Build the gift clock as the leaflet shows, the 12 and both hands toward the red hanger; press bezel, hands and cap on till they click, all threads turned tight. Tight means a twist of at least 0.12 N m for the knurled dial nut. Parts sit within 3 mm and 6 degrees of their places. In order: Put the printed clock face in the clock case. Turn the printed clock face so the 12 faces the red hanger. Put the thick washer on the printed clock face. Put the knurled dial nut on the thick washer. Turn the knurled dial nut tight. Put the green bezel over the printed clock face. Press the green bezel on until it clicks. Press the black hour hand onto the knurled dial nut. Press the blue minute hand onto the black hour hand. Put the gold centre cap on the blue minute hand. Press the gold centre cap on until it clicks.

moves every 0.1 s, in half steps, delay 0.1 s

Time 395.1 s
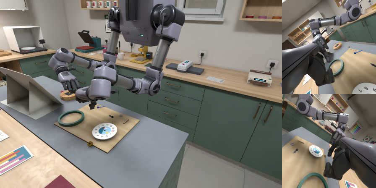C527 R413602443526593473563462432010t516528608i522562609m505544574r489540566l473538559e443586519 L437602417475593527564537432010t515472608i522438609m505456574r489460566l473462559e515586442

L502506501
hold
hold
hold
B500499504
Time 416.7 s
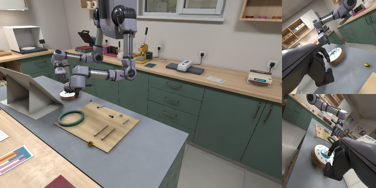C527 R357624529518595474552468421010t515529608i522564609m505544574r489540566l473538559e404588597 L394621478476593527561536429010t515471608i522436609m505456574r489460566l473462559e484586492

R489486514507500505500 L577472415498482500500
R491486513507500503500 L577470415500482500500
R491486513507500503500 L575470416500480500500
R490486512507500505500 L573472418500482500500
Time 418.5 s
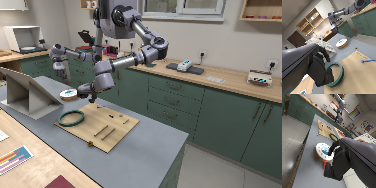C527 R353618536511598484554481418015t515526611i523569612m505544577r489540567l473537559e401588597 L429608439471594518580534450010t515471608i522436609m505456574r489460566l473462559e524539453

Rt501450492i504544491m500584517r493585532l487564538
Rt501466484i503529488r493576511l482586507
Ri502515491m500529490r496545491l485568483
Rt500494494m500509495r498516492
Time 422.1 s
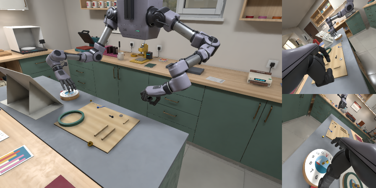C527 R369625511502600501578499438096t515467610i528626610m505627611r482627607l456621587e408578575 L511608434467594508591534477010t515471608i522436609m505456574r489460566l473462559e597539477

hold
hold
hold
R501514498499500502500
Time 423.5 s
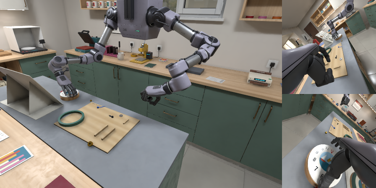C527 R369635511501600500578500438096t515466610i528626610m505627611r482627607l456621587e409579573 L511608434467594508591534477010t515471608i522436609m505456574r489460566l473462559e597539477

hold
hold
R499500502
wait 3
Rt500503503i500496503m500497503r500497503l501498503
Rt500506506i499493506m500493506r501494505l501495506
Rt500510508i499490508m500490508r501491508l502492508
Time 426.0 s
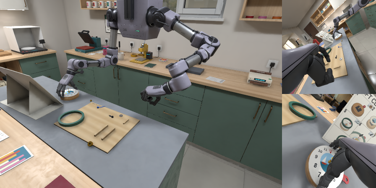C527 R369635511501600499450500413096t515474616i527611621m505614620r484609621l460604602e439590587 L511608433467594508591534477010t515471608i522436609m505456574r489460566l473462559e597539477

R499502502502502501500
hold
R502500501i500496502m500499501l500499501
R502500501500500500500t500502501m500498501l500498501
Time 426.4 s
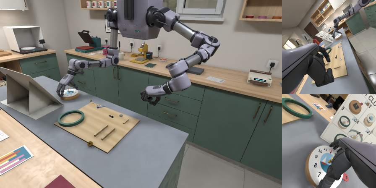C527 R369635511500600500447500415096t515475617i527611621m505614620r484608621l460604602e440590586 L511608434467594508591534477010t515471608i522436609m505456574r489460566l473462559e597539477

R502502501500510500500i500495502
R501502503500528500500t500503501i500495502m500497501
R502502501500530500500
R502502501500516500500t500502501
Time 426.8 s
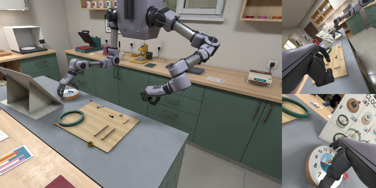C527 R369635511500600499442500419096t515475617i527611621m505613621r484608621l461600604e443590585 L511608434467594508591534477010t515471608i522436609m505456574r489460566l473462559e597539477

hold
Rt500501501
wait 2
R501502503t500501500i500497501m500499500l500501499
R501500503t500501500i500501500m500501500r500501500l500501500
R501498503t500499500
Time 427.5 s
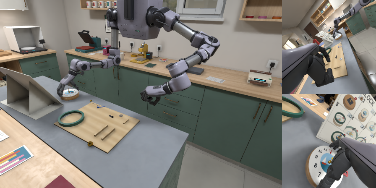C527 R369635511500600499433499425096t515476617i527611621m505613621r484608621l461599605e444590583 L511608434467594508591534477010t515471608i522436609m505456574r489460566l473462559e597539477

R499496502i500501499m500501499r500501499
R500490500t500497499m500501499r500501499l500502499
R500482500i500501499r500502499
R500470500t500495494i501505496m500505496r499506496l499504498
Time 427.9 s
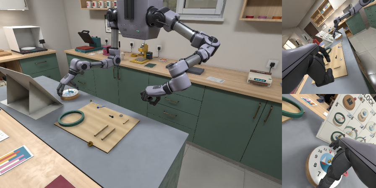C527 R369634511500600499433500425096t515475617i527613621m505615621r484609620l461600604e444590584 L511608434467594508591534477010t515471608i522436609m505456574r489460566l473462559e597539477

R498456499t500492492i501512491m500510492r499511492l499505497
R498450499t500492493i501512491m500511492r499514490l498509494
R500448500t500492493r499511492l497512491
R500456500t500498497r499507495l497513488
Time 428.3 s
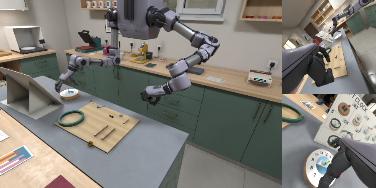C527 R369625511500600499433499425096t515468611i528622613m505624614r482620613l459606601e444590583 L511608434467594508591534477010t515471608i522436609m505456574r489460566l473462559e597539477

R501466498t500501500m500501499
R501482498l499506494
hold
Rl499504496
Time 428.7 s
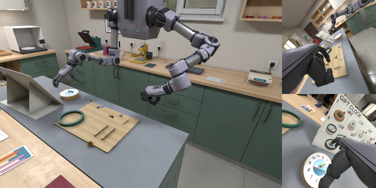C527 R369617511500600499433499425096t515466609i528626610m505627611r482627608l457617592e443590581 L511608434467594508591534477010t515471608i522436609m505456574r489460566l473462559e597539477

hold
R500500500501498498500
R499500502500488500500
R499500502500474500500
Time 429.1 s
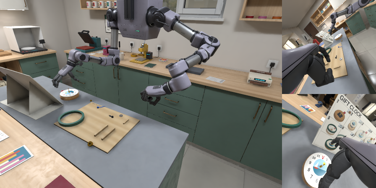C527 R369618511501600500434500425096t515466609i528626610m505627611r482627608l456620588e443589581 L511608434467594508591534477010t515471608i522436609m505456574r489460566l473462559e597539477

R500500500500460500500
R498500499500448500500
R500500500500438500500
R500498500500430500500
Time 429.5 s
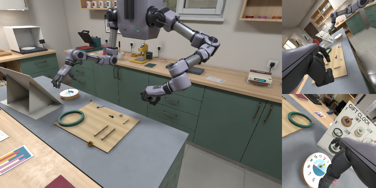C527 R369618511500600500453500412096t515466609i528626610m505627611r482627608l456621588e435589586 L511608434467594508591534477010t515471608i522436609m505456574r489460566l473462559e597539477

R498498499499426497500
R498500499499426497500
R499500502498424499500
R500502500500424500500
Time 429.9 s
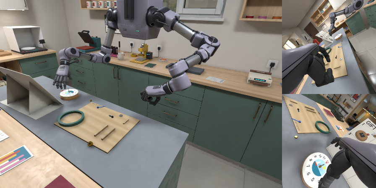C527 R369618511500600501505501400096t515466609i528626610m505627611r482627608l456621588e420586589 L511608434467594508591534477010t515471608i522436609m505456574r489460566l473462559e597539477

R498504499501424498500
R498508499501428498500
R500516500501440498500
R501524498499454497500
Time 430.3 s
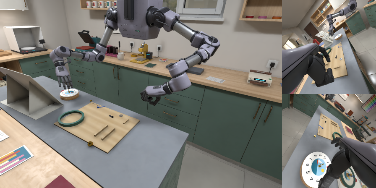C527 R369619511499600501564501423096t515466609i528626610m505627611r482627608l456621588e410581581 L511608434467594508591534477010t515471608i522436609m505456574r489460566l473462559e597539477

R500530500500474500500
R500534500
R503522499
R500508500
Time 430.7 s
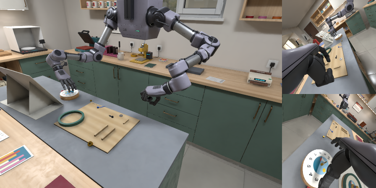C527 R369624511500600500580500439096t515466609i528626610m505627611r482627608l456621588e408579574 L511608434467594508591534477010t515471608i522436609m505456574r489460566l473462559e597539477

hold
hold
hold
R498514504
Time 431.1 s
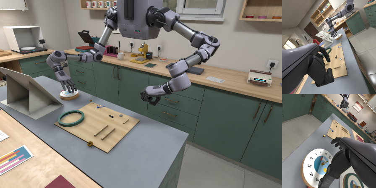C527 R369626511500600500579500439096t515466609i528626610m505627611r482627608l456621588e408579574 L511608434467594508591534477010t515471608i522436609m505456574r489460566l473462559e597539477

R496528507
R496532507
R497530505
R499522502
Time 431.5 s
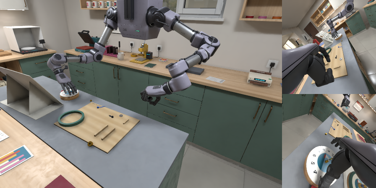C527 R368632512500600501579500439096t515466609i528626610m505627611r482627608l456621588e408579574 L511608434467594508591534477010t515471608i522436609m505456574r489460566l473462559e597539477

R500516500
R498508499
hold
hold
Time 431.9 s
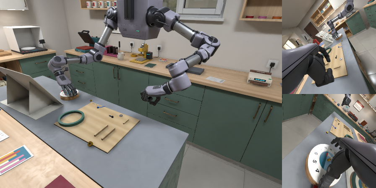C527 R368635512500600500579500439096t515466609i528626610m505627611r482627608l456621588e408579574 L511608434467594508591534477010t515471608i522436609m505456574r489460566l473462559e597539477

hold
Rt500503503i500496503m500496503r500496503l501496504
Rt500506507i499492506m500493506r501492506l502493507
Rt500510508i499490508m500490508r501489508l502491509
Rt500512506i499492506m500490507l501495505
Rt500503502i500499500m500499500l501496503
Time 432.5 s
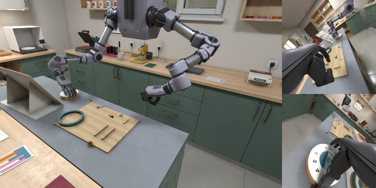C527 R368635512500600500579500439096t515472616i527619616m505621617r482620613l458614594e408579574 L511608434467594508591534477010t515471608i522436609m505456574r489460566l473462559e597539477

Rt500503501i500499499m500501498r500497502l501497502
Rt500502501m500501498
Ri500499501l500499501
R500500500500520500500
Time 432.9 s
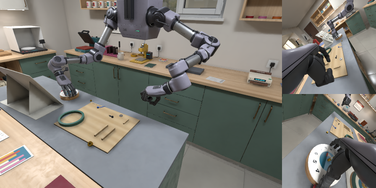C527 R368635512500600500579501439096t515478619i527617617m505618617r483614617l459609598e408579574 L511608434467594508591534477010t515471608i522436609m505456574r489460566l473462559e597539477

R500500500500554500500
R502502501498578499500t500502501i500498501r500499501l500499501
R503502499498586499500m500499501
R500500500500586500500l500499501
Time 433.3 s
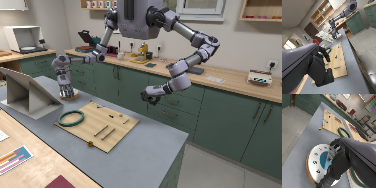C527 R368635512500600501553500415096t515478619i527617617m505618617r483614617l459609598e413583583 L511608434467594509591534477010t515471608i522436609m505456574r489460566l473462559e597539477

R501500498499586502500
R503500499499586502500
R503500499499588502500
R500500500499586502500
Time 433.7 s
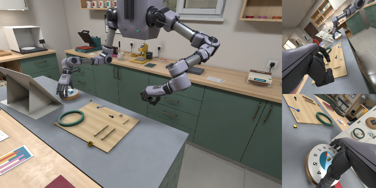C527 R368635512501600501499501400096t515478619i527617617m505618618r483613618l459608599e427588590 L511608434467594508591534477010t515471608i522436609m505456574r489460566l473462559e597539477

R501500498499588502500
R501498498499566502500
R501500498499532502500
hold
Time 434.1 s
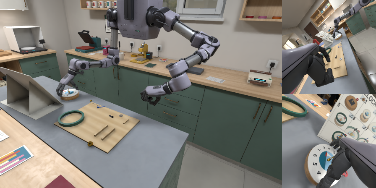C527 R368635512501600499436500423096t515479619i527616618m505618618r483613618l459608599e442590586 L511608434467594508591534477010t515471608i522436609m505456574r489460566l473462559e597539477

R501500498502500501500
hold
hold
hold
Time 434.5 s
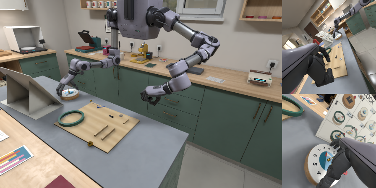C527 R368635512500600500433500425096t515479619i527616618m505618618r483613618l459608599e444590585 L511608434467594508591534477010t515471608i522436609m505456574r489460566l473462559e597539477

R500500500500514500500
R500502500500528500500
R500502500500520500500
Rt501502501
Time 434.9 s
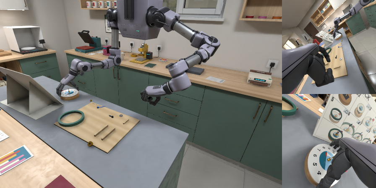C527 R368635512500600499425500434096t514478619i527616618m505618618r483613618l459608599e445590583 L511608434467594508591534477010t515471608i522436609m505456574r489460566l473462559e597539477

hold
Rt501503501
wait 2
R500498500t500501501i500499500
Rt500499500i500499500
R500498500i500501500m500501500r500501500l500501500
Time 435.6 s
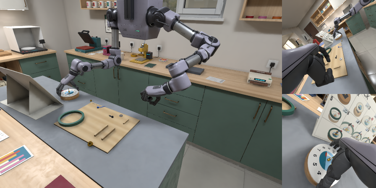C527 R368635512500600500424500435096t515479618i527616618m505618618r483613618l459608599e446590583 L511608434467594508591534477010t515471608i522436609m505456574r489460566l473462559e597539477

R500496500t500499499i500502499m500501499r500501499l500501499
R500490500t500498499m500502498r500502499l500502499
R500482500t500496498i500504497m500504497r499505496l499504497
R500470500t500492494i501507494m500507494r499508494l498508493
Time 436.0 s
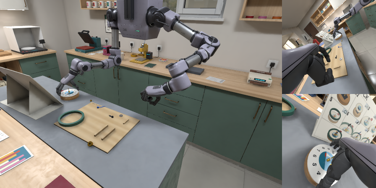C527 R368634512500600500424500435096t515478618i527617617m505618618r483614618l459607600e446590583 L511608434467594508591534477010t515471608i522436609m505456574r489460566l473462559e597539477

R500458500t500492494i501507494m500507495r499512491
R498448499t500493494r499508493l498508492
R500448500i500503498r499505496
R500456500
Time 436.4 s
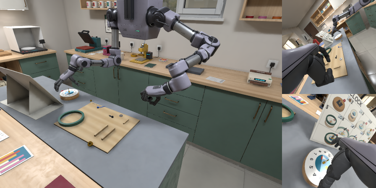C527 R368627512500600499424500435096t515471615i528624611m505625612r482624610l458613596e446590581 L511608434467594508591534477010t515471608i522436609m505456574r489460566l473462559e597539477

R500468500t500499499
R499482497m500501500l499503496
hold
R500500500
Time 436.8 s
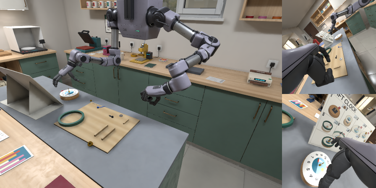C527 R368618512500600499424500435096t515467610i528626610m505627611r482627608l457618591e445589580 L511608434467594508591534477010t515471608i522436609m505456574r489460566l473462559e597539477

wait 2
Rt501502501i500497503m500492502r500498501
Rt500508506i499491508m500461505r502476508l501497503
Rt500514510i498484512m500430487r506437500l508461515
Rt500517511i498482512m500430469r506422473l515428499
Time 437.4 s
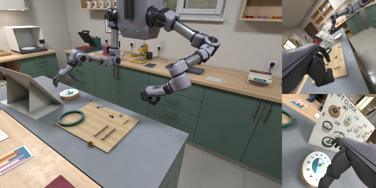C527 R368618512500600500424500435096t515469612i528624613m505615615r482621610l457617591e445589579 L511608434467594508591534477010t515471608i522436609m505456574r489460566l473462559e597539477

Rt500514507m500456463r504441455l515428468
Rr502473462l508458454
Ri500497501m500496490r500493482
Rm500498494r500499494
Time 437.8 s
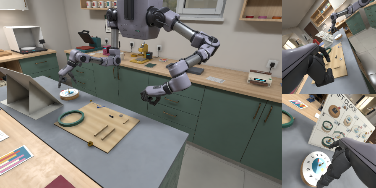C527 R368618512500600500424500435074t515486622i526606624m505546581r489542575l473538571e445589579 L511608434467594508591534477010t515471608i522436609m505456574r489460566l473462559e597539477

Rr500500495l500500497
Rr500500496
hold
hold
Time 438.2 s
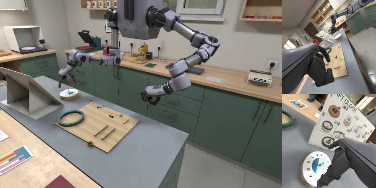C527 R368618512500600500424500435072t515487623i526605624m505544575r489541568l473537560e445589579 L511608434467594508591534477010t515471608i522436609m505456574r489460566l473462559e597539477

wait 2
Rt500503501i500499501
R505500496500492500500t500510502i499492501
R509500491500480500500t500513502i499489501
R512502486500470500500t500514500i499487500
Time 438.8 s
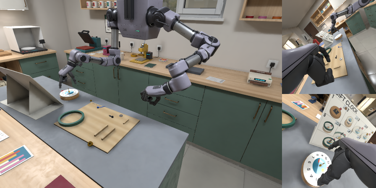C527 R369618511500600500427500432064t515493624i525600626m505544575r489540566l473537560e445589579 L511608434467594508591534477010t515471608i522436609m505456574r489460566l473462559e597539477

R514502483500462500500t500511495i499489496
R515502481500456500500t500510490i499489491
R516502479500456500500t500510487i499490487
R515502481500462500500t500510488i499491488
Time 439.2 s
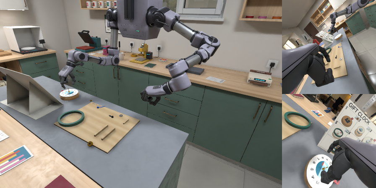C527 R372618508500600500451500413039t515509618i524583620m505544575r489540566l473537560e442589580 L511608434467594508591534477010t515471608i522436609m505456574r489460566l473462559e597539477

R512502486500470500500t500510493i499491493
R506500494498484499500t500506498i500499500
Rt500507498i499492497m500500498r500500499l500500499
R500500500500500500500t500502499i500498499m500500499r500500499l500500499
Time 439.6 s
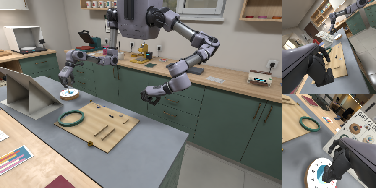C527 R374619505500600500467500406025t515519609i523575611m505544575r489540566l473537560e439589580 L511608434467594508591534477010t515471608i522436609m505456574r489460566l473462559e597539477

Rt500503499i500499498r500499500l500501500
Ri500499500m500500501r500500501l500500501
Rt500504499i499493498m500500499r500500499l500500499
Rt501512496i499485494m500500497r500500497l500500497 B499505504
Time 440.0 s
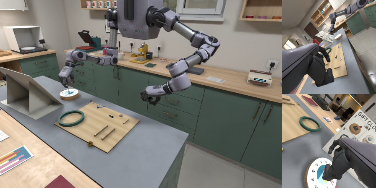C527 R374619505500600500467500405020t515523608i523572609m505544574r489540566l473538560e439589580 L511608434467594508591534477010t515471608i522436609m505456574r489460566l473462559e597539477

Rt500499501i500500501m500500501r500501500l500499500 B495516512
Rm500500502r500500501l500500501 B491528520
Rl500500502 B488539527
B485548534
